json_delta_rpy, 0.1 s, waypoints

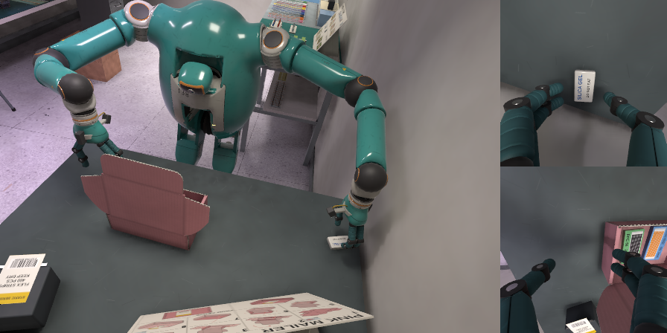R 485 -172 934, 8 8 -99, 0 100 8, 84, tips 0 -51 146, 12 50 147, -12 49 147. L 467 561 864, -1 6 -100, -94 -35 -1, 59, tips 0 38 145, 12 -38 147, -12 -38 147. Base. Camera 1017 300 1558, -73 -6 -68, -19 97 12

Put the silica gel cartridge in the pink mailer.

{"right": {"position": {"x": 0.0, "y": 0.5, "z": -0.4}, "grip": 0.67, "thumb": {"thumb_x": 0.0, "thumb_y": -0.2, "thumb_z": 0.0}, "index": {"index_x": 0.0, "index_y": 0.4, "index_z": 0.0}, "middle": {"middle_x": 0.0, "middle_y": 0.7, "middle_z": -0.1}}, "left": {"position": {"x": -0.2, "y": 0.4, "z": -38.2}, "rotation": {"roll": -0.3, "pitch": 0.0, "yaw": -0.2}, "grip": 0.35, "thumb": {"thumb_x": 0.0, "thumb_y": -8.2, "thumb_z": 0.1}, "index": {"index_x": 0.0, "index_y": 8.1, "index_z": 0.0}, "middle": {"middle_x": 0.0, "middle_y": 8.1, "middle_z": 0.0}}, "base": {"forward": -0.2, "left": 0.0, "turn_left": 0.0}}
